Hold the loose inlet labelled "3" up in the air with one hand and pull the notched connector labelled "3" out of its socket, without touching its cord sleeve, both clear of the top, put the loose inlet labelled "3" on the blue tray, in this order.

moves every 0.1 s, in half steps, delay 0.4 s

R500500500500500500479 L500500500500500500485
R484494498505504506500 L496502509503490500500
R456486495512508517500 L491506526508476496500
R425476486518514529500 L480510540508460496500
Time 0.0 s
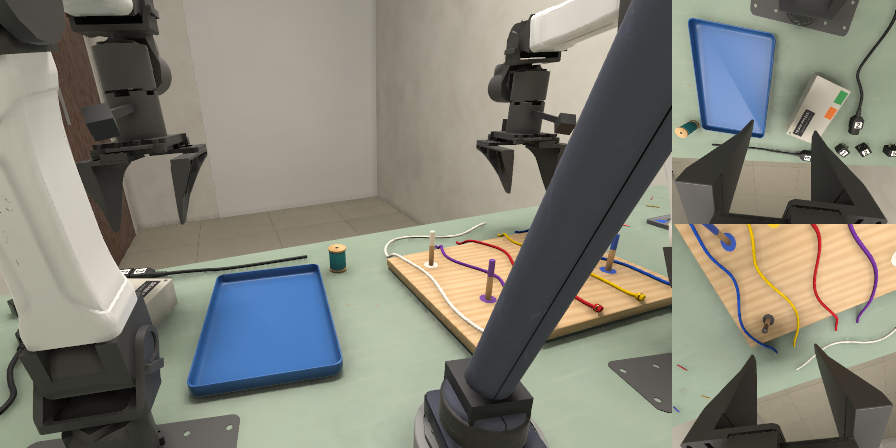C521 R585548415499600498401499488075 L442535358501600500401501487075

R396466475524518541500 L468510556506448492500
R376452469528520549500 L461512566503440492500
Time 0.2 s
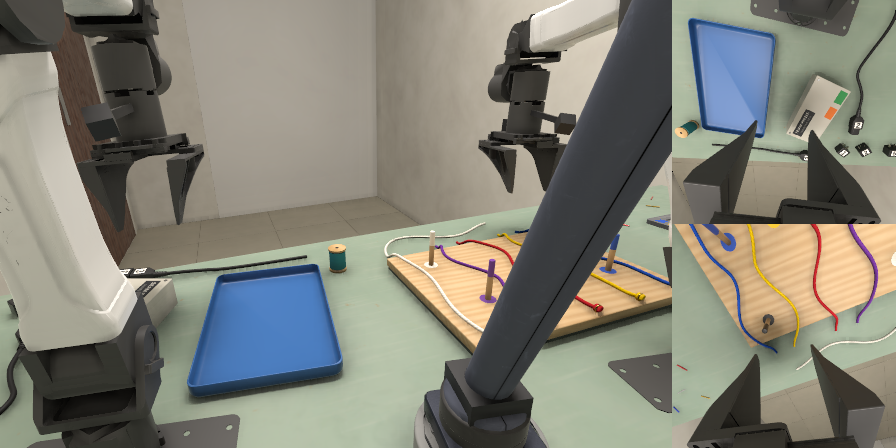C521 R585548415499600498401499488056 L442535358501600500401501487060

R364448468531522556500 L456512572503438492500
R364452468530524557500 L456512569503436492500
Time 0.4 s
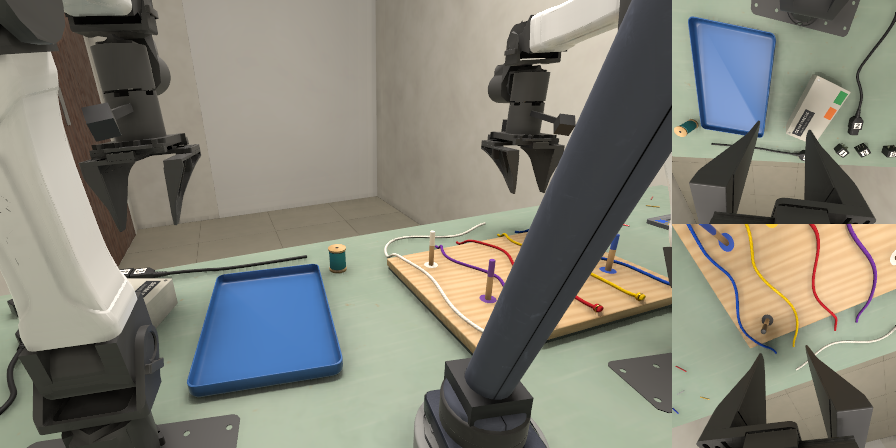C521 R584548414498600498401497489054 L441535358501600501401502484060

R364458471527526558500 L454512565500436493500
R363460473524526558500 L453514562500436493500
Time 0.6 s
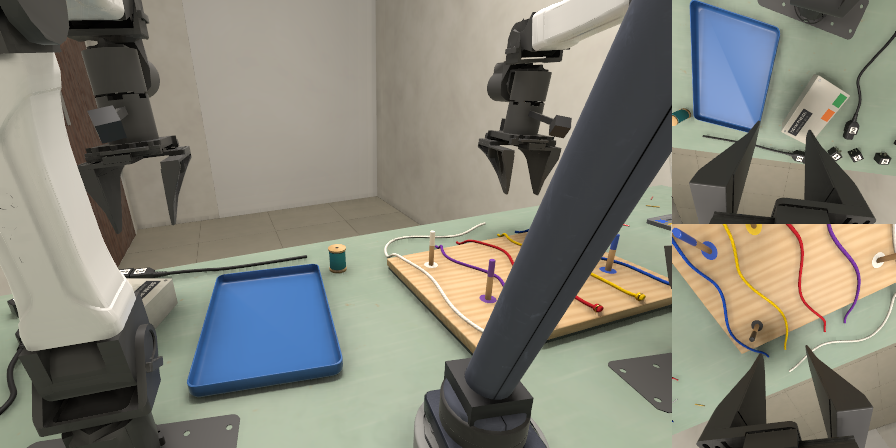C521 R579547412491600502401491492054 L439537360503600500404503473060

R361460476526526559500 L453516562500436493500
R363460480527528558500 L454518558500434493500
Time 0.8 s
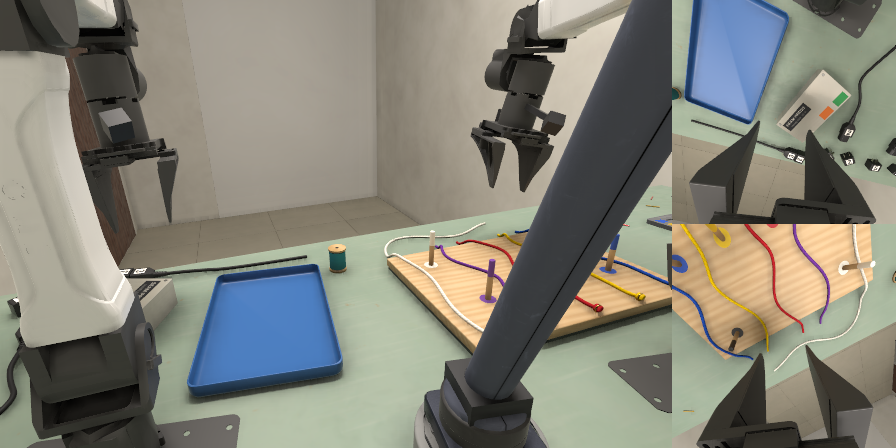C521 R570544409480598509402481494054 L435538364504600500408504460060

R366458482528530556500 L456518559500434493500
R369458485530530557500 L454518561500434493500
